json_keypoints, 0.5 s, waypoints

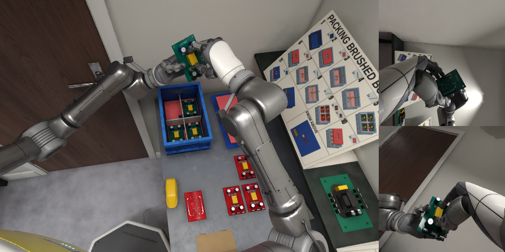R 637 -196 1308, 49 63 -60, 38 47 80, 14, tips 15 28 134, 16 70 135, 7 47 73, -11 44 65. L 647 -184 1292, -33 -66 68, -84 53 10, 61, tips 12 -13 134, 25 -90 135, 7 -91 135, -11 -92 131. Base. Camera 187 -297 1766, 47 12 -88, 25 -97 0
{"right": {"points": [578.3, -271.7, 1380.1, 630.8, -204.2, 1294.2, 643.7, -188.5, 1321.0], "thumb": [14.9, 28.4, 133.9], "index": [16.3, 69.6, 135.1], "middle": [7.3, 46.9, 73.1], "ring": [-10.6, 43.8, 65.3]}, "left": {"points": [686.4, -105.0, 1210.8, 612.7, -162.5, 1296.3, 681.4, -205.2, 1288.2], "thumb": [12.4, -13.2, 134.3], "index": [25.4, -90.2, 135.5], "middle": [7.0, -91.4, 135.1], "ring": [-11.1, -91.7, 131.4]}, "base": [0.0, 0.0, 0.000]}

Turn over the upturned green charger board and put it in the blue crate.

{"right": {"points": [578.4, -271.9, 1380.2, 633.5, -201.2, 1299.7, 641.1, -191.9, 1315.7], "thumb": [15.0, 35.5, 132.9], "index": [17.6, 63.5, 134.0], "middle": [7.4, 47.9, 68.2], "ring": [-10.6, 45.0, 61.3]}, "left": {"points": [686.2, -105.0, 1210.9, 609.7, -160.6, 1296.8, 683.8, -206.8, 1288.0], "thumb": [12.2, -9.0, 134.0], "index": [25.4, -94.6, 135.4], "middle": [7.0, -95.8, 135.0], "ring": [-11.1, -95.9, 131.4]}, "base": [-0.1, -0.1, 0.000]}
